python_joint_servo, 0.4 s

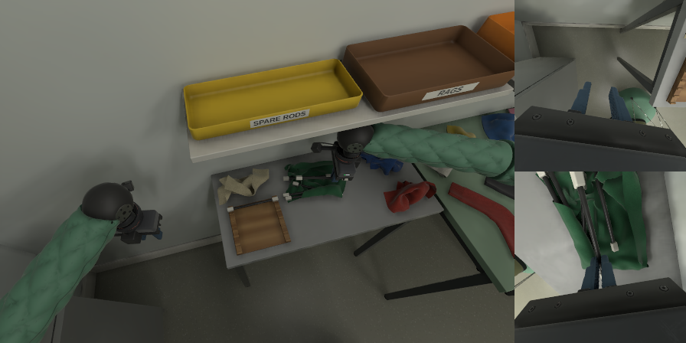R joints 90 38 -87 105 91 -93 -9, 758 -105 59, 0 0 -100, 97 -24 0, 7. L joints 92 74 -84 112 93 -97 29, 676 470 103, 0 0 -100, -17 -99 0, 34. Torso joints 451. Base. Camera 417 211 748, 52 -9 -85, -21 -98 -3
right.servo_j([1.572, 0.671, -1.511, 1.832, 1.581, -1.624, -0.165])
right.gripper.move(0.007)
left.servo_j([1.603, 1.285, -1.458, 1.962, 1.626, -1.691, 0.509])
left.gripper.move(0.034)
torso.move(0.451)
base.move(0.000, 0.000, 0.000)

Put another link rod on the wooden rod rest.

right.servo_j([1.569, 0.620, -1.506, 1.836, 1.581, -1.631, -0.154])
right.gripper.move(0.000)
